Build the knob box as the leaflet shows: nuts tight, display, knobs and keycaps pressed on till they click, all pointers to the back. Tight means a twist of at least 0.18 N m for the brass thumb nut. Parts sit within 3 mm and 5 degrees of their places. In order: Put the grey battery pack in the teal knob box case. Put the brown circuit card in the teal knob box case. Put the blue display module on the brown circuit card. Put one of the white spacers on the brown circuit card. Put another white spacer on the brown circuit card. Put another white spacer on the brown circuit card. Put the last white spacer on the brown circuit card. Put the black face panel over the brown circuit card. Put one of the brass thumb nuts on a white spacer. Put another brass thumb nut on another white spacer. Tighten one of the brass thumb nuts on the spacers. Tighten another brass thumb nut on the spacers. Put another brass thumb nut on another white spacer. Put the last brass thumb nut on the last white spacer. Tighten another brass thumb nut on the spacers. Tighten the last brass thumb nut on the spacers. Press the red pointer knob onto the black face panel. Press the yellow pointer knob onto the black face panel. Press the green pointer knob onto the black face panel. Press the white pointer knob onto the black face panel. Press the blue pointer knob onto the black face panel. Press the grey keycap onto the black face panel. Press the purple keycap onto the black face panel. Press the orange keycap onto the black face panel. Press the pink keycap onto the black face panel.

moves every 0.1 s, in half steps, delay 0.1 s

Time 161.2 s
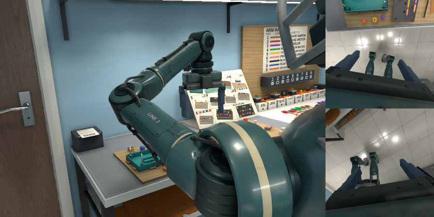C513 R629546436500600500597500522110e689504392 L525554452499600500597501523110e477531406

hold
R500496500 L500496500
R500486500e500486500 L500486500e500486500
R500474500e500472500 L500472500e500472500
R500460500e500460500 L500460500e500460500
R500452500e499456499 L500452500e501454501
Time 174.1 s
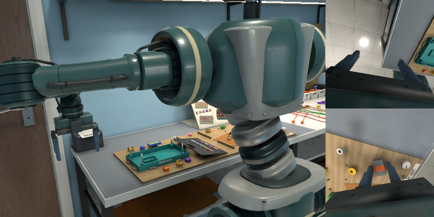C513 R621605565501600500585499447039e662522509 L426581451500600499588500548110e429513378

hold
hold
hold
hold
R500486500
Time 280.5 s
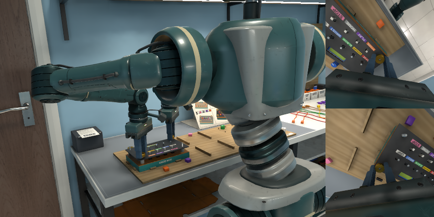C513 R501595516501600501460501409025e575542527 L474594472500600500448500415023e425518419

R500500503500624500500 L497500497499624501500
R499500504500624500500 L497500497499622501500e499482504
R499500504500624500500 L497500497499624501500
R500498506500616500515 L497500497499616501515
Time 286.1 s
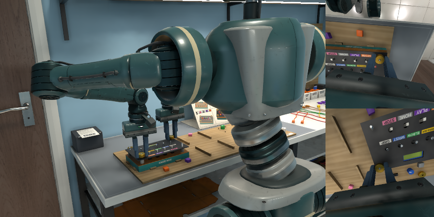C513 R501595516501600501407501464025e575545526 L474594472500600500403500477023e425516420

R499498504500614500514e498530482 L497500500499614501515
R499498504501574501508 L497500500499574501510
R500500503500530500500 L499500499499530501500
hold
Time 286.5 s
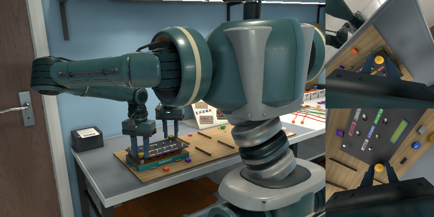C513 R501595517500600501404500529033e575551523 L473594472500600500409500541033e425514421

R500500500500492500500 L500500500500492500500
R499500499500450500500 L499500501500450500500
R500500500500404500500 L500500500500406500500
R500500500500382500500 L500500500501382501500
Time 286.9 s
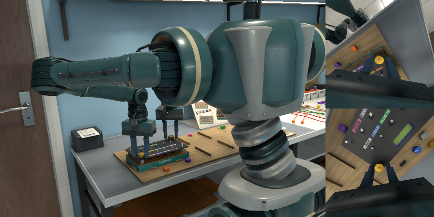C513 R501595516501600501400501506033e575550523 L473594472500600499402500519033e425514421

R501500499500378500500 L500500500501378501500e501510499
R500500497500376500500 L501500501501376501500
R500500500500376500500 L503500500500376500500
R500498500500378500500 L501500499500378500500
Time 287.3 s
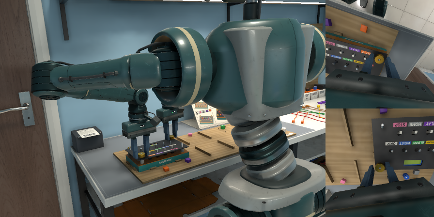C513 R501595516501600501432501427033e575544526 L474594472499600499422499437033e425516420

R500500500500376500500 L500500500500376500500e498508493
R500500500500376500500 L500500500501376501500
R500500500500376500500 L500500500501376501500
R500500500500378500500 L500500500500378500500
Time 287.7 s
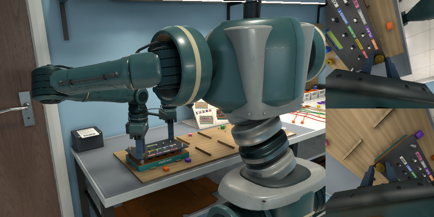C513 R501595516501600501515501401033e575538529 L474594472499600500501500400033e425519419

R500498500500378500500 L500500500500378500500e500508497
R500500500500376500500 L500500500500376500500
R501500499500376500500 L501500501501376501500
R500500500500378500500 L500500500500378500500
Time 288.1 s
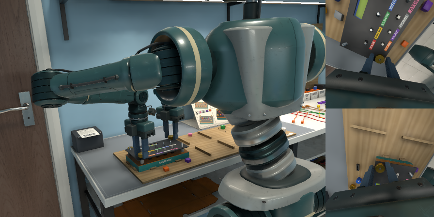C513 R501595517501600501586500449033e574534530 L473594472500600499578500438033e425521418

R500498500500378500500 L500500500500378500500e500510494
R500500500500376500500 L500500500500376500500
R499500499499378499500 L501500499500378500500
R500500500499376499500 L501500499500376500500e501510496
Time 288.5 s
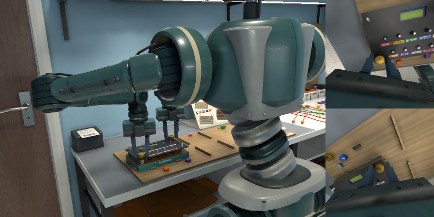C513 R501595517500600501594499534033e574530531 L474594472500600499598501520033e426524417

R499498499500376500500 L500500500501376501500
R500500500500378500500 L500498503501378501500
R501500499500384500467 L500500500500384500467
R500500500500426500500 L500500500500426500500
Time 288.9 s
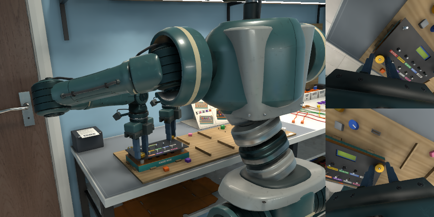C513 R501595516501600501533499595032e573527532 L473594472499600500545501589033e426527416

R500500500500472500500 L500500500500472500500e499498499
hold
hold
hold
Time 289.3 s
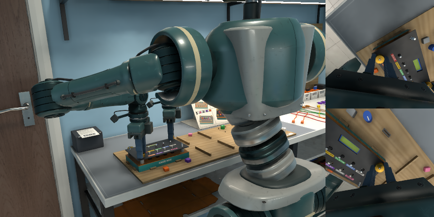C513 R501594516501600501511499599025e573526532 L473594472500600500524501597023e426527416

R501500501500550500500 L500500500500550500500
R501500501500600500500 L500500500500600500500
R500500503500624500500e506520497 L500500500500622500500e497484506
R500500503500624500500 L499500499500624500500
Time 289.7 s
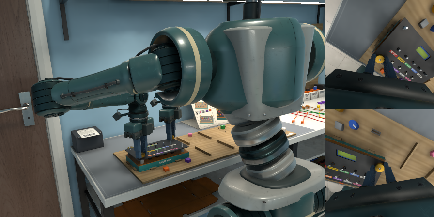C513 R501595516500600501553499585025e573527532 L473594472499600500564501577023e426527416

R500500503500624500500 L499500499500624500500
R500500503500624500500 L500500500500624500500
R500500503500624500500 L500500500499624499500e497482506
R500500503500624500500 L500500500499624499500
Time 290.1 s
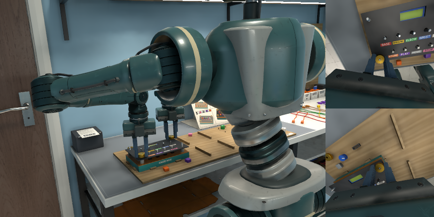C513 R501595516500600501599499512025e574531531 L473594472499600500600501498023e426524417

R500500503500622500500 L500500500500622500500
R500500503500624500500 L499500499500624500500
R500500503500624500500 L499500499499624499500
R500500503500624500500e502524491 L499500499499624501500e496484507
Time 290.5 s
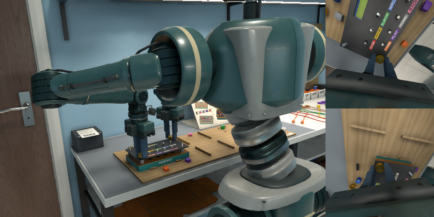C513 R501595516500600501572500430025e574534530 L474594472500600500561500421023e425522418

R500500503500622500500 L499500499499622501500
R500500503500624500500 L499500499499624501500
R500500503500624500500 L499500499499622501500
R500500503500624500500 L499500499499624501500e500484508
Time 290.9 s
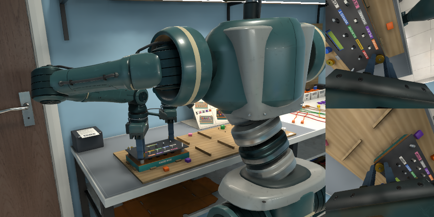C513 R501595516500600501492501400025e575539529 L474594472500600500478500402023e425519419

R500500503500624500500 L499500499499624501500
R500500503500624500500 L499500499499624501500
R500500503500624500500 L499500499499624501500
R499500504500624500500 L497500497499622501500
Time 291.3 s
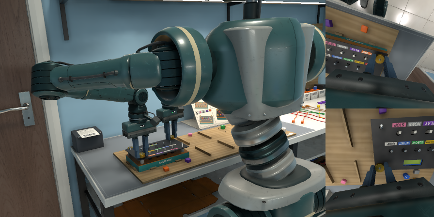C513 R501595516501600501417501444025e575543527 L474594472500600500410500456023e425517420

R499500504500624500500e499532480 L497500497499624501500e500484508
R499500504500614500515 L497500497499614501515
R499500504500574500508 L497500497499574501510
hold
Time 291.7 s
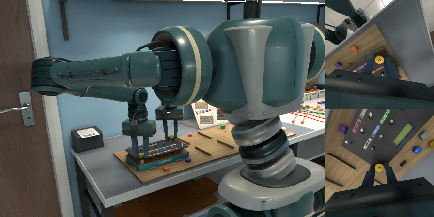C513 R501595517501600501403501524033e575549523 L474594472500600500407500537032e425514420

R500500500500504500500
R501500499500492500500 L500500500500492500500
R501500499500452500500 L501500501500452500500
R500500500500410500500 L500500500500410500500
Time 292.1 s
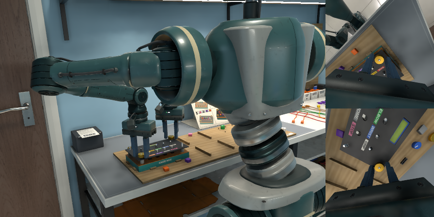C513 R501595516501600501403501524033e575550523 L473594472500600500407500537033e425514421

R500498500500386500500 L500500500500386500500e501510499
R500500500500384500500 L500500500501384501500
R499500499500382500500 L501498501501382501500
R500500500500382500500 L500500500500382500500
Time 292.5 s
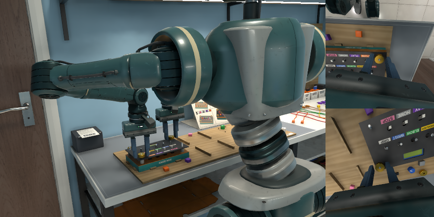C513 R501595517501600501415501447033e575545526 L473594472499600500409499459033e425516420

R500498500500382500500 L500500500500382500500e500508497
R500500500500382500500 L500500500500382500500
R500500500500382500500 L501500501500382500500
R501500499500382500500 L501500499500382500500
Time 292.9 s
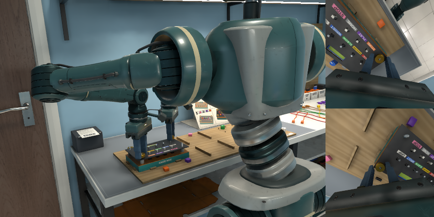C513 R501595516501600501485501401033e575540528 L473594472500600500471500404033e425518419

R501498499500384500500 L500500500500382500500e500506497
R500498500500382500500 L500500500500382500500
R500500500500382500500 L500500500500384500500
R500500500500382500500 L500500500500382500500
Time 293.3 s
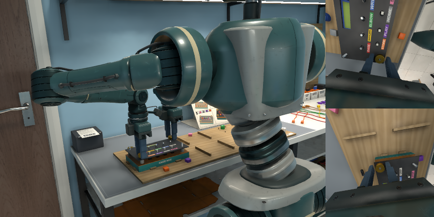C513 R501595517501600501564501423033e574535530 L474594472500600500553500415033e425520418

R499500499499384499500 L500500500500382500500
R499500499499382499500 L500500500499382501500e500510497
R500500500500382500500 L500500500499384501500
R500500500500390500467 L501500501501390501467
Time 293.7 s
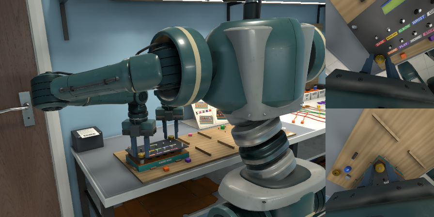C513 R501595516501600501600499498033e574532531 L473594472500600499599500484033e426523417

R500498500500430500500 L501500499500430500500
L500500500500474500500
R501500501500496500500 L500500500
hold
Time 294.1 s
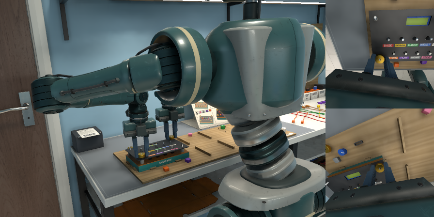C513 R501595516501600501592499539023e573530531 L473594472499600499597501526025e426525417

hold
R500500500500546500500 L500500500500546500500e497490500
R500500500500592500500 L500500500500592500500
R500500500500612500500e504520496 L500500500500612500500
R500500500500614500500 L500500500500614500500
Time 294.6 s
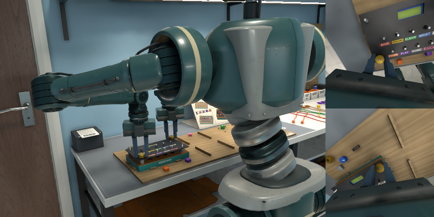C513 R501595516501600501600499508023e574531531 L474594472499600499600501495025e426524417

R500500500500614500500 L500500500499614499500e499484507
R500500500500614500500 L499500499499614499500
R499500501500614500500 L499500499499614499500
R499500501500614500500 L499500499500614500500
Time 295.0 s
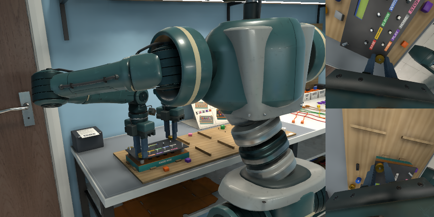C513 R501595516501600501574500432023e574535530 L474594472499600500564500423025e425521418

R499500501500614500500 L499500499500612500500e500484506
R499500501500614500500 L499500499500612500500
R499500501500614500500e501526490 L499500499500614500500
R499500504500616500500 L499500499499616501500
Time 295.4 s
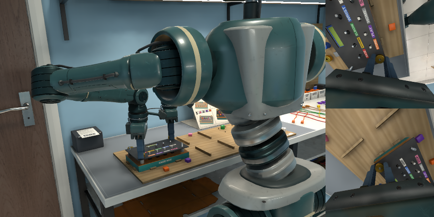C513 R501595516501600501501501400023e575538529 L474594472500600500487500401025e425518419

R499500504501614501500 L499500499499614501500
R499500504501608501500 L500500497497608500500
R499500504501572501500 L500500497499570499500
R500500503500532500500 L499500499500528500500
